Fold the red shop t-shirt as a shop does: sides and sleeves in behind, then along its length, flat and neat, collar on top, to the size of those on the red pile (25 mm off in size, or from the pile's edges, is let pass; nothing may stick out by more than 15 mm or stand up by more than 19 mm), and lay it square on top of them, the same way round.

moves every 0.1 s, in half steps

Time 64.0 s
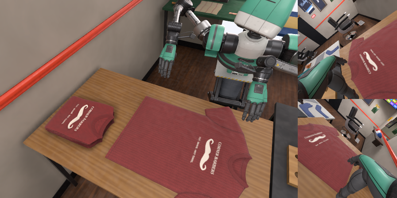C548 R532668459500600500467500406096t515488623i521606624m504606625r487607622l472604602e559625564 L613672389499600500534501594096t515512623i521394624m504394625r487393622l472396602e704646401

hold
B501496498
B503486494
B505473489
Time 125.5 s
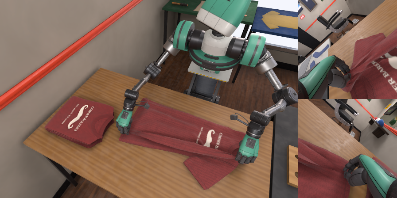C548 R469732403498600496455496411000t518548620i524561626m505557624r488554622l472556609e507707503 L609721353500600501545499589000t517455621i520438625m505440625r487445622l472443609e686694424

R500500500
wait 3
R500498500502500499500t502521488i496480492
R500496500t500510495i497486495m500496498r500503500l500503500
R501494502t498493502i498496499m499502500r500507500l500506500
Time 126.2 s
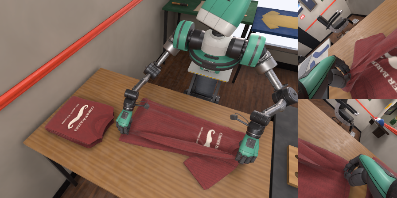C548 R469731403499600497455496411000t517548620i522561626m505557624r488554622l472556609e507707503 L609721353500600501545499589000t517455621i520438625m505440625r487445622l472443609e686694424

R502494506t498486504i499499500m499503501r500507500l500507500
R503492508t498479504i499505500m500508501r500509500l501508500
R503494508t499488502i500503500m500503500r500502500l501503500
R504494507t500491501i500506500m500506500r500506500l500506500
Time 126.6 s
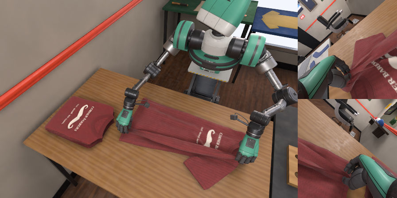C548 R469730404499600497455496411018t515530624i521563625m504563625r488563622l473565609e507707504 L609721353500600501545499589000t517455621i520438625m505440625r487445622l472443609e686694424

R504494507t500499500i500502500m500501500r500502500l500502500
R504494507t500494500i500507500m500507500r500507500l500507500
R503498508t500499500i500502500m500502500r500502500l500502500
R503500508t500494500i500506500m500506500r500506500l500507500
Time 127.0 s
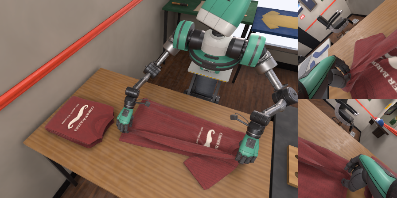C548 R470730405499600497455496411028t515526625i521568625m504568625r488569622l472570609e507708505 L609721353500600501545499589000t517455621i520438625m505440625r487445622l472443609e686694424

R502500506t500498500i500502500m500502500r500502500l500502500
R503500505t500493500i500507500m500507500r500507500l500507500
R504498507t500498500i500501500m500501500r500501500l500501500
R504498507t500494500i500506500m500506500r500506500l500506500
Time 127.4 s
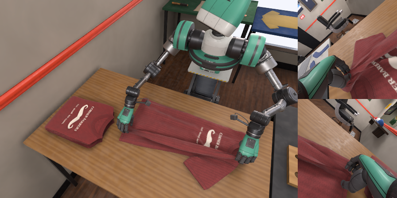C548 R471730407499600497455497411038t515521625i521574625m504573625r488574622l472576609e507708507 L609721353500600501545499589000t517455621i520438625m505440625r487445622l472443609e686694424

R502498506t500490500i500509500m500509500r500509500l500508500
R501500504m500509500r500509500l501507500
R501500502l500505500
hold
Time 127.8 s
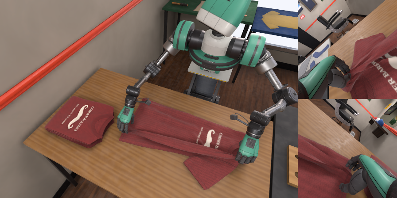C548 R471730407499600497455496411056t514511625i521582625m504582625r488583622l472585609e507709508 L609721353500600501545499589000t517455621i520438625m505440625r487445622l472443609e686694424

hold
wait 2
Rt501506500i500495500m500495500r500495500l500495500
R502502499
Rt500506500i500495500m500495500r500495500l500496500
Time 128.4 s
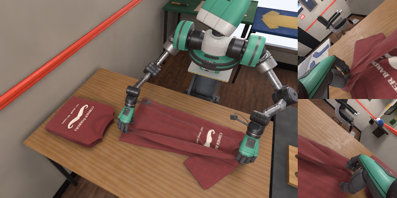C548 R471730407499600497455497411048t515516625i521578625m504578625r488579622l472581609e507709507 L609721353500600501545499589000t517455621i520438625m505440625r487445622l472443609e686694424

R501502497t500501500i500499500m500499500r500496500l500496500
R501502497502500499500t500509499i500495500m500498500
R501502497t500501500i500498500m500498500l500499500
R501502497t500505499i500496499r500495500l500496500
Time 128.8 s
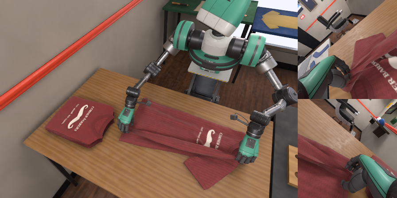C548 R471731407499600498455498411040t515520624i521574625m504576625r488575622l472578609e507709507 L609721353500600501545499589000t517455621i520438625m505440625r487445622l472443609e686694424

R501502497t500498500i500501500r500499500l501500500
Ri500501500m500499500r500501500
Rl500502500
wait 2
R500500500
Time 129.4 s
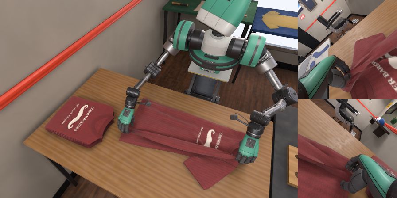C548 R471731406499600498455497411041t515519624i521575625m504575625r488575622l472577609e507709506 L609721353500600501545499589000t517455621i520438625m505440625r487445622l472443609e686694424

R500504500
R500506500
R500508500
R500508500
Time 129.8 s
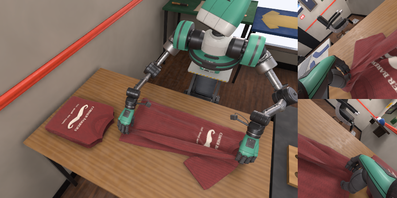C548 R471732406499600497455497411041t515519624i521575625m504575625r488575622l472577609e507709506 L609721353500600501545499589000t517455621i520438625m505440625r487445622l472443609e686694424

R501508502
R501506502
R500506500
R500508500
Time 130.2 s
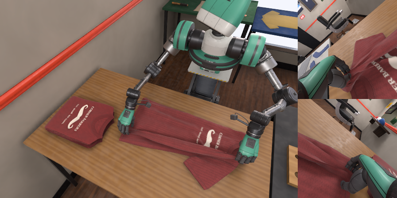C548 R471733406499600497455497411041t515519624i521575625m504575625r488575622l472577609e508709507 L609720353500600501545499589000t517455621i520438625m505440625r487445622l472443609e686694424

R501508502
hold
R500510500
L500500500
hold
Rt500499501
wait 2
Rt500503500i500499500r500495500l500495500
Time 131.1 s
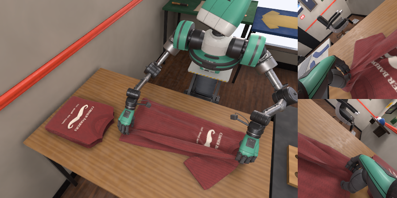C548 R471733406499600497455497411040t515519625i521575625m504574625r488575622l472577609e508709506 L609721354500600501545499589000t517455621i520438625m505440625r487445622l472443609e686694424

R501508502t501509499i500496500m500498500r500494500l500494500
Rt501514497i500493499m500496499
Rr500497500l500497500
Rt501510498i500494499m500496500r500497500l500497500
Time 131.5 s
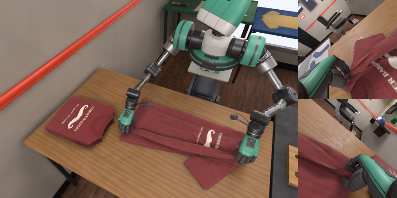C548 R471733406499600498455497411025t516530623i521569625m504571624r488569622l472571609e508709507 L609721354500600501545499589000t517455621i520438625m505440625r487445622l472443609e686694424

R498506501t500503500i500497500r500497500l500497500
R498508501t500499501r500497500l500497500
Rm500499500r500497500l500497500
Rt499497501
Rt499496501i500501500r500498500l501498500
R501510502i500501501m500500501r500499500
Rt499494501i500502501r500502500l500502500
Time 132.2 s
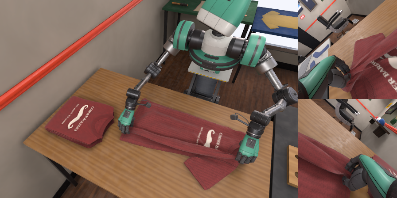C548 R471733406499600497455497411020t516532623i521567625m504568624r488564622l473566609e508709507 L609721354500600501545499589000t517455621i520438625m505440625r487445622l472443609e686694424

Rt499493502m500500501r500504500l500505500
Rt499493502
Rt500498501i499500500r500498500l500498500
Rt500506499i500496499m500498500r500495500l500495500
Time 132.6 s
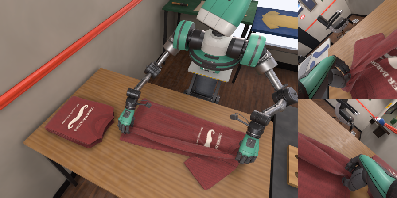C548 R471733406499600497455497411023t515529624i521567625m504568625r488567622l472570610e508709507 L609721354500600501545499589000t517455621i520438625m505440625r487445622l472443609e686694424

R499510503t501512497i500493498m500496499
Rl500497500
Rt501514495i500492498m500496499r500498500
Rt501510497l500498500
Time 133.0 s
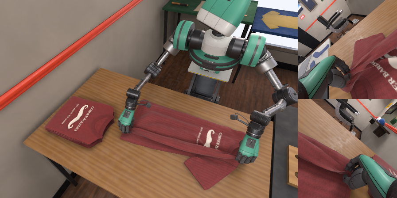C548 R471734406499600497455497411008t517540621i521561623m504564624r488562622l472564610e508709507 L609721354500600501545499589000t517455621i520438625m505440625r487445622l472443609e686694424

R501508502t501513495i499491498m500496499r500498500
Rl500498500
R501510502t500509497m500497500r500498500l500498500
R499510503t500506498i500494499
R499510503503500501500t500509497i500492498m500497500r500498500l500498500
Rt500508497
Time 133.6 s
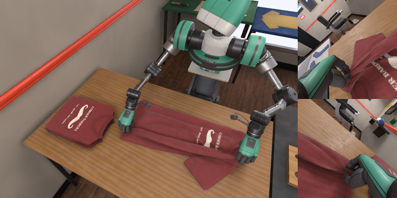C548 R471734406499600497455496411004t517542621i521560624m504562624r488559622l472561609e508709507 L609721354500600501545499589000t517455621i520438625m505440625r487445622l472443609e686694424

Rt501514494i500489497m500495499r500498500l500498500
hold
Rt502522489i499485494m501493497
Rt502523489i499485494m501493497r500498500l500499500
Rt502525487i499483493m500492497
Rt503525487
Ri500482493l500499500
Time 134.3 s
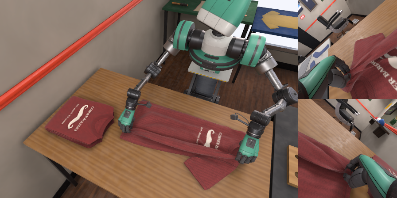C548 R471733406498600497455496411002t516542621i520559624m503559624r488556622l472558609e508709507 L610721354500600501545499589000t517455621i520438625m505440625r487445622l472443609e687694424

Rt503526486m501492497r500499499
hold
Rl501499500
R501510502
Ri498481493
Rm500491497r500499500
Rt502527486
Rl500499500
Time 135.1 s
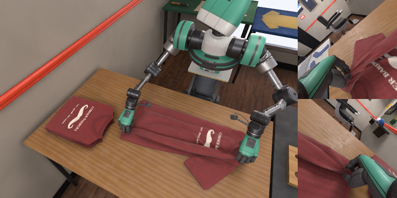C548 R471733406498600497455496411002t517542622i521559625m504559625r488555621l473557609e508709507 L609721354500600501545499589000t517455621i520438625m505440625r487445622l472443609e686694424

Ri499480492m501491496r500499500
Rt503528485l500499500
R501508504r500499500l500499500
R503504508t501529485m500490496r500499500
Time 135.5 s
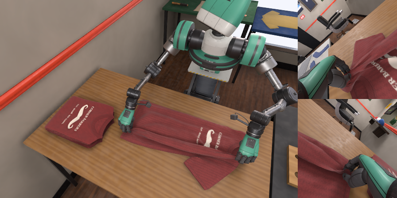C548 R471733406498600497455497411002t519542622i525558625m504559625r487554621l473555609e508709507 L609721354500600501545499589000t517455621i520438625m505440625r487445622l472443609e686694424

R503498512i495481492
R504492517r500499500l500499500 L498498501
R503484519502500499500i496480492r500499500
R503480519i497479491
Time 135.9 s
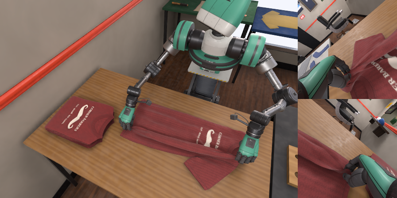C548 R472731410499600498455498411001t518542622i523559626m503558625r487553621l473554609e507710509 L609720354500600501545499589000t517455621i520438625m505440625r487445622l472443609e686694424

R505478518t502529484r500499500 L501498502
R506476520502498499500i498478491m501490496 L501496502
R505474523503500498500 L501496502
R508472526 L499494503t502475486
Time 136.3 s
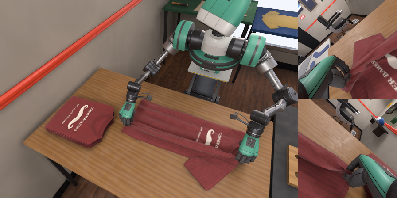C548 R473726414500600499455499411001t516542622i516559625m504557625r487552621l473554609e506710512 L609720354500600501545499589000t517455621i520438625m505440625r487445622l472443609e687694424

R510472527503500498500t504530484l500499500 L499494503
R509470528 L502494503
R509468528505500497500 L504490507
R513466530507500496500r500499500 L506482513503500498500l501501500
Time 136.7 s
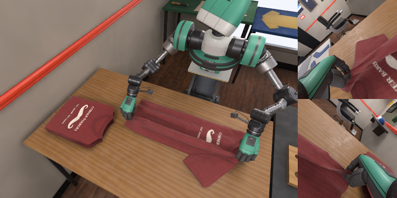C548 R476720420501600502455502411001t516542623i516559626m504557625r487552621l472553609e504709515 L610718355500600501545499589000t517454621i520438625m505440625r487445622l472443609e687694424

R514462532508500494500 L510472519507500496500
R515460533513500494500 L516464528513500494500
R515458533516500492500 L520456537516500492500
R518460534518500491500 L520450542518500491500
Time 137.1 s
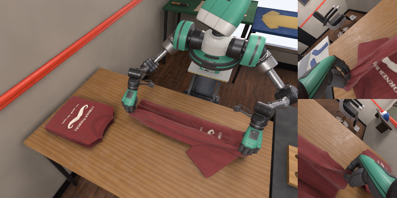C548 R479712428506599511456512411001t516542623i516559626m504557625r487551621l472553609e502706515 L613710362505599510545489589000t517455621i520438625m505440625r487445622l473444609e688691423

R518460534518500491500 L523448542518500491500
R518460534518500491500 L523448542519500490500
R517460532516500492500e475468495 L522450541518500491500
R515460531514500493500e467462505 L520454537516500492500e501474487
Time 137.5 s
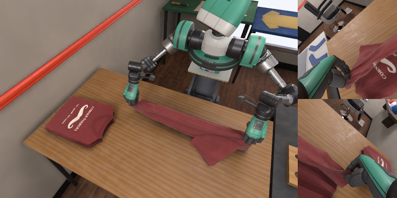C548 R483704435511597523457525413001t516542623i516559626m504557625r487551621l472553609e499702513 L618700371511597522543475587000t517455621i520439625m505440625r487445622l473444609e688687420

R514462532514500493500e469460508 L519456536514500493500e509466489
R515464531512500492500e474464508 L518456534513500494500e512460490
R516464528512500492500e472460512 L517458532512500492500e512460492
R513466527510500493500e469450518 L517462532512500492500e510462493
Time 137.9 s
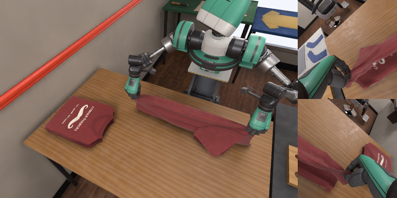C548 R486696442516594531458535416001t516542623i516559625m504557625r487551621l472553609e492694515 L621691379516594530542466584000t517455621i520439625m505440625r487445622l473444609e690679418

R512466526511500495500e468444524 L515462531511500495500e511464495
R512468526510500493500e472444523 L516462528511500495500e511466495
R511470524510500493500e477450520 L515464526509500496500e508468497
R510472522508500494500e482454519 L514466524509500496500e509468499
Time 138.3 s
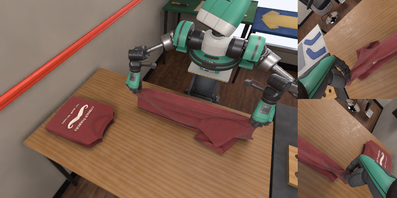C548 R489690447519590538460543419001t516542623i516559625m504557625r487551621l472553609e487683519 L625684385519591537540459582000t517455621i520439625m505441625r487445622l473444609e692672418

R509474521507500496500e485458517 L512470526508502494500e509468499
R510476519507500496500e487462516 L513470523507500496500e507470500
R509478518507500496500m501491496e489466512 L510472519507500496500e506474501
R507480514505500497500e492470510 L509476518506500498500e506480501
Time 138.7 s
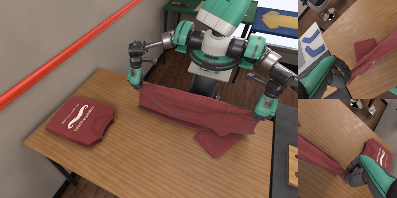C548 R491686452521588543461548421001t516542623i516559625m504556625r487551621l472553609e484675523 L627678390521588542539453579000t517455621i520439625m505441625r487445622l473444609e694666418

R505484511503500498500e496478508 L507482514504500499500e503488501
Re498488504 Le500494500
L503498501502500499500
hold
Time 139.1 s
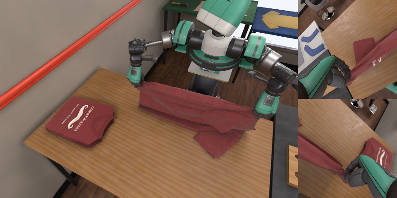C548 R492684453522587543461549422001t516542623i516558625m504556625r487551621l472553609e483672524 L628677391522588543539452578000t517455621i520439625m505441625r487445622l473444609e695664418

hold
L500498500
hold
hold
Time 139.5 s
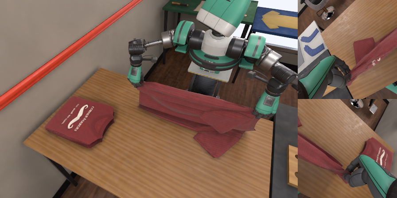C548 R492684453522587543461549422001t516542623i516558625m504556625r487551621l472553609e483672524 L628676391522588543539452578000t517455621i520439625m505441625r487445622l473444609e695664418

hold
hold
hold
hold
hold
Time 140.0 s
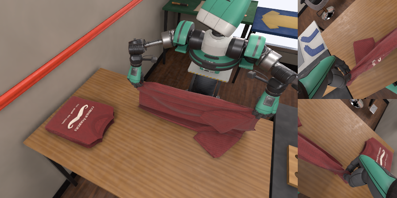C548 R492684453522587543461549422001t516542623i516558625m504556625r487551621l472553609e483672524 L628676391522588543539452578000t517455621i520439625m505441625r487445622l473444609e695664418

hold
R500500500 L500500500
R499504496503502501500 L497506495
R496510491e499496496 L492512488502500499500e496496498
R494516487502500499500e499492496 L491516482e495494496
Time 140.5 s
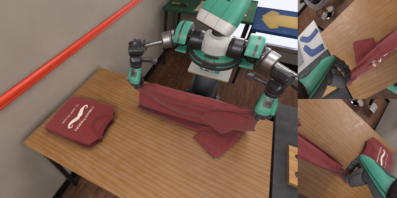C548 R491686451522587544461550423001t516542623i516558625m504556625r487551621l472553609e483672523 L627678389522587544539451578000t517455621i520439625m505441625r487445622l473444609e694664417

R493518486502500499500e499494496 L492518481502500499500e494494494
R493520483502500499500e499492491 L490520481503500498500e494496494
R492520481504500499500e499488491 L490522478e491494494
R492522481e499486491 L489524476503502498500e488498493
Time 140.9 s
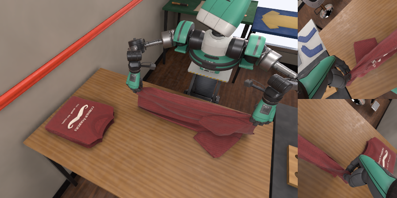C548 R490690448523585547462552424001t516542623i516558625m504556625r487551621l472553609e483670522 L625683385523586545538449577000t517455621i520439625m505441625r487445622l473444609e692663416

R491524482503502498500e499490491 L488526474
R490526481503502498500e501500487 L485528474504500499500
R490526478504500499500e503506479 L485530474504500499500
R492528477504500499500 L487530473503500498500
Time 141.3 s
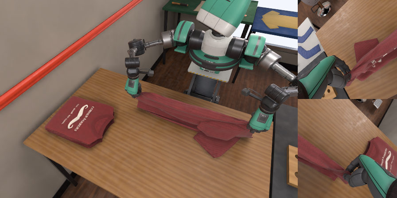C548 R488695443524584549462555425001t516542623i516558625m504556625r487551621l472553609e483669518 L622689379524584548538446575000t517455621i520439625m505441624r487445622l473444609e689664414

R490528478504500499500 L487530473503500498500
R488528479503500498500 L487530473503500498500
R488528479503500498500 L487532473503500498500
R490530478503500498500 L485532474503500498500
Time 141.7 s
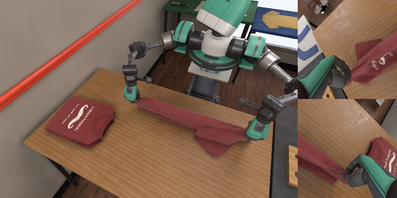C548 R485701439526582551463557427001t516542623i516558625m504556625r487551621l472553609e484671513 L619695373526582551537443573000t517455621i520439625m505441624r487445622l473444609e683667412

R490530478504500499500 L485532474505500497500
R488528479504500499500 L487532473505500497500
R488526479503500498500 L487530473503500498500
R490526481503500498500 L486528476503500498500
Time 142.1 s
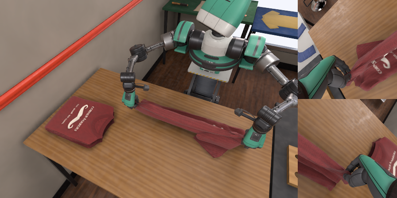C548 R483707434527580554464560429000t516542623i516558625m504556625r487551621l472553609e486673508 L616702368527580554536440571000t517455621i520439625m505441624r487445622l473444609e677669409

R491526482504500499500 L487528477503500498500
R491524482504500499500 L488528479503500498500
R491522482503500498500 L490526481503500498500
R492522484503500498500 L491524482503500498500
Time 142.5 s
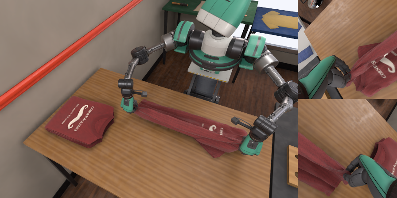C548 R481712430528578556465563431000t516542623i516558625m504556625r487551621l472553609e488674502 L614707363529578556535437569000t517455621i520439625m505441624r487445622l473444609e671670408

R492520488 L492522484
R493518490502500499500 L493518486502500499500
R494514492502500499500 L494516487502500499500
R497508495
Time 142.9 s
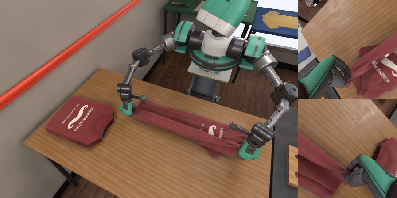C548 R480716428529576558465564432000t516542623i516558625m504556625r487551621l472553609e490675499 L612711360529576557534436568000t517455621i520439625m505441624r487445622l473444609e667671407

hold
R500498500
hold
L500500500
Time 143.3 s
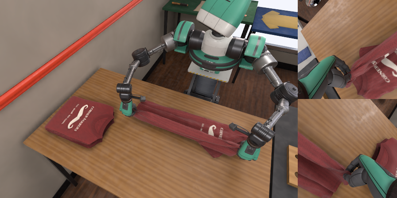C548 R480716428529577557465564432000t516542623i516558625m504556625r487551621l472553609e490675498 L612711360529577557534436568000t517455621i520439625m505441624r487445622l473444609e666671407

hold
hold
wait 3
R500504500502500499500 L499504498
R500508500 L498510494
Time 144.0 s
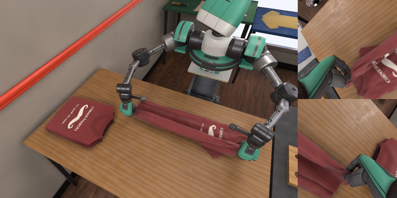C548 R480716428529576558465565432000t516542623i516558625m504556625r487551621l472553609e490675498 L612712360529577557534436569000t517455621i520439625m505441624r487445622l473444609e666671407

R499512498 L496514491
R498512497 L495516489
R497514495 L492518488
R496514493 L494518487
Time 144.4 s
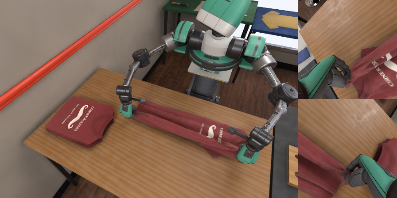C548 R479719427529576558466565432000t516542623i516558625m504556625r487551621l472553609e491675497 L611715357529577557534436568000t517455621i520439625m505441624r487445622l473444609e663672407

R494516492 L493520486501500502500
R494516487 L492520484
R492516484498498501500 L491522482
R491514482 L490522481497500499500
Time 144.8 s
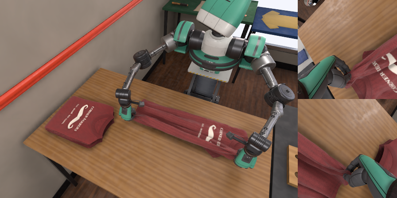C548 R478722424529576558466565432000t516542623i516558625m504556625r487551621l472553609e493676494 L609720354529576558535435568000t517455621i520439625m505441624r487445622l473444609e658673406

R490514478497500502500 L490522481496500501500
R487514473495500503500 L488520479495500503500
R486514471495500503500 L488520479495500503500
R486512471495500503500 L488520479494500502500
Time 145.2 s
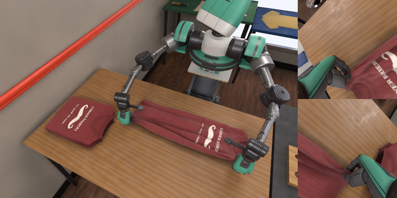C548 R475726418528578556465562430000t516542623i516558625m504556625r487551621l472553609e496675488 L607724349528578556536438570000t517455621i520439625m505441624r487445622l473444609e653673406

R485512474495500503500 L488520479494500502500
R487512477495500503500 L490518481495500503500
R487510477 L491514482
R490510478497500502500 L492512484497500502500
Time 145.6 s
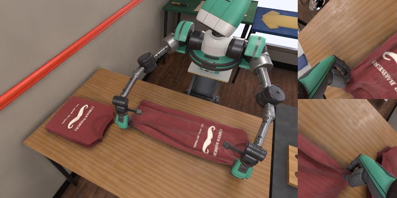C548 R472728413527580553464560428000t516542623i516558625m504556625r487551621l472553609e501674482 L605728345526580553536441572000t517455621i520439625m505441624r487445622l473444609e647673406

R491508479497500502500 L493512486496500501500
R491508482497500502500 L493512486496500501500
R493506486497500502500 L494508487497500502500
R493506490497500502500 L496506491497500502500
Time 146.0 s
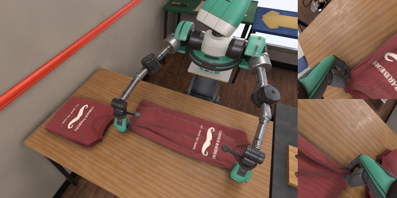C548 R471730409526582552463558427000t516542623i516558625m504556625r487551621l472553609e506671475 L603731342526582551537443573000t517455621i520439625m505441624r487445622l473444609e642672407

R496502493 L497504495
hold
hold
hold
hold
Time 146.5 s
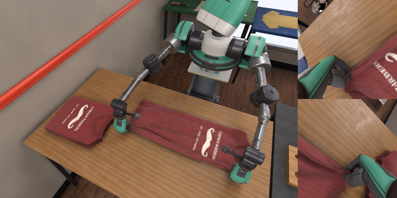C548 R470731408525582551463557426000t516542623i516558625m504556625r487551621l472553609e508670474 L603731341525583551537443574000t517455621i520439625m505441624r487445622l473444609e641672407

hold
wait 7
R498500497498500501500 L499500498498500501500
R497500495497500502500 L497500495497500502500
R494500492495500503500 L497500492495500503500
